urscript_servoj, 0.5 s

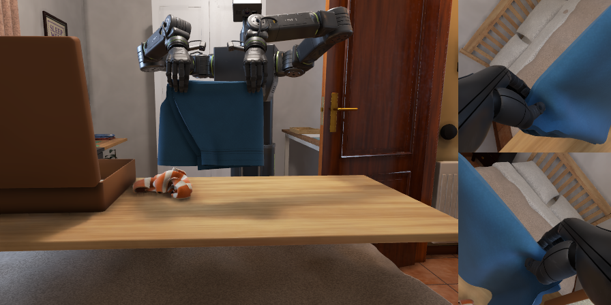R joints 90 23 -80 74 72 -65 25, 655 -46 1132, 0 0 -100, 89 46 0, 2, tips 15 38 101, 14 55 105, 3 52 105, -11 49 103, -24 49 92. L joints 110 34 -109 97 70 -70 78, 601 127 1132, 0 0 -100, -99 -16 0, 0, tips 18 -41 100, 13 -55 105, 3 -50 105, -10 -47 103, -23 -48 92. Torso joints 795. Base. Camera 1473 305 1090, -95 -26 -15, -26 96 0
servoj([1.5640, 0.4041, -1.3915, 1.2859, 1.2522, -1.1427, 0.4393]) # right
rq_move(247) # right
set_thumb([0.015, 0.038, 0.101]) # right
set_index([0.014, 0.055, 0.105]) # right
set_middle([0.003, 0.052, 0.105]) # right
set_ring([-0.011, 0.049, 0.103]) # right
set_little([-0.024, 0.049, 0.092]) # right
servoj([1.9253, 0.5897, -1.8942, 1.6930, 1.2131, -1.2259, 1.3562]) # left
rq_move(255) # left
set_thumb([0.018, -0.041, 0.100]) # left
set_index([0.013, -0.055, 0.105]) # left
set_middle([0.003, -0.050, 0.105]) # left
set_ring([-0.010, -0.047, 0.103]) # left
set_little([-0.023, -0.048, 0.092]) # left
set_torso([0.795])
set_base([0.000, 0.000, 0.0000])

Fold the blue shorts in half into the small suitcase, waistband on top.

servoj([1.5647, 0.4058, -1.3922, 1.2866, 1.2494, -1.1436, 0.4417]) # right
rq_move(255) # right
set_thumb([0.018, 0.064, 0.084]) # right
set_index([0.017, 0.032, 0.096]) # right
set_middle([0.004, 0.042, 0.101]) # right
set_ring([-0.011, 0.047, 0.102]) # right
set_little([-0.023, 0.050, 0.092]) # right
servoj([1.9258, 0.5909, -1.8955, 1.6940, 1.2113, -1.2280, 1.3594]) # left
set_thumb([0.019, -0.066, 0.084]) # left
set_index([0.017, -0.031, 0.095]) # left
set_middle([0.004, -0.040, 0.101]) # left
set_base([0.000, 0.000, -0.0002])
